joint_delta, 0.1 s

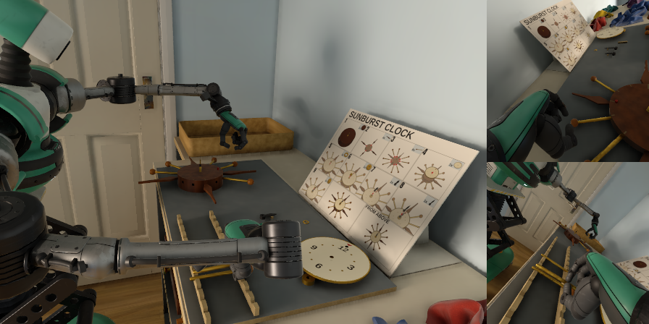R joints 73 73 -61 70 140 -92 -95, 486 -387 59, 0 36 -93, 2 93 36, 0, tips 18 36 106, 19 53 108, 6 44 63, -10 41 57, -22 41 52. L joints 102 46 -88 69 115 -60 -20, 650 198 84, -17 -19 -97, -76 65 1, 7, tips 17 -31 107, 18 -63 108, 7 -44 74, -10 -40 66, -21 -39 60. Torso joints 163. Base. Camera 331 -892 457, 30 89 -34, 95 -31 3

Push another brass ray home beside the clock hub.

R488520504599485614585500t501504499i501496497m500500499r499500500l500500500 L500500500500500500500501t500500500i500501500m500500499r500500500l500500500 B500500500
